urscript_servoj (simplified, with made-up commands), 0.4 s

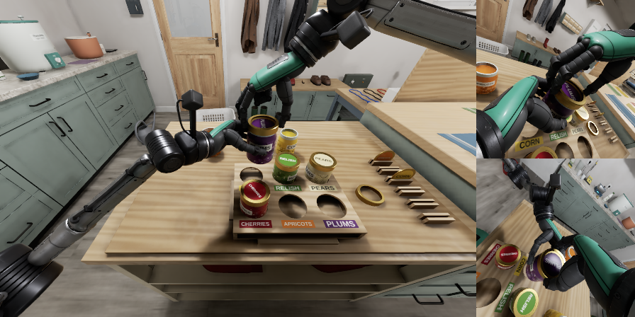R joints 118 42 -86 92 121 -72 -32, 510 -59 253, 2 -1 -100, 11 99 -1, 66, tips 15 7 124, 24 88 125, 7 88 126, -10 43 55, -22 42 51. L joints 48 36 -40 124 45 -47 88, 507 -55 198, 1 -93 -37, -100 -1 -1, 65, tips 14 -10 124, 21 -90 125, 4 -90 126, -13 -89 122, -28 -85 109. Torso joints 182. Base. Head 0 30. Camera 180 0 434, 75 0 -67, 0 -100 0
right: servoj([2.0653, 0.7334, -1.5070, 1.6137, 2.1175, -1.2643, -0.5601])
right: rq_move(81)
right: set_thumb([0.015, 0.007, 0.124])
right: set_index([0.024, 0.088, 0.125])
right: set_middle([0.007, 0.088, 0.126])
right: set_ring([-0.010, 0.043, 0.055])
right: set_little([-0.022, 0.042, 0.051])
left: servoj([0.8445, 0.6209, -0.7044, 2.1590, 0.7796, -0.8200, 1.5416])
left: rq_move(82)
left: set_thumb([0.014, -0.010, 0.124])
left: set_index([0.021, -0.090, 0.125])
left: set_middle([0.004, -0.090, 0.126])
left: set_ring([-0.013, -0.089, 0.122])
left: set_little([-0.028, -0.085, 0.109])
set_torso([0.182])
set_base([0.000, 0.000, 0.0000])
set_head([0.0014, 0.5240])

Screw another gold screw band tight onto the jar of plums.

right: servoj([2.2895, 0.8001, -1.6976, 1.9235, 1.6451, -1.1195, 0.5494])
right: rq_move(119)
right: set_thumb([0.016, 0.023, 0.123])
right: set_index([0.023, 0.080, 0.125])
right: set_middle([0.006, 0.079, 0.125])
right: set_little([-0.022, 0.042, 0.052])
left: servoj([0.8436, 0.6236, -0.7021, 2.1634, 0.7772, -0.8194, 1.5429])
left: rq_move(121)
left: set_thumb([0.018, -0.042, 0.119])
left: set_index([0.021, -0.071, 0.124])
left: set_middle([0.004, -0.080, 0.124])
left: set_ring([-0.012, -0.085, 0.122])
left: set_little([-0.027, -0.085, 0.109])
set_base([0.000, 0.000, 0.0002])
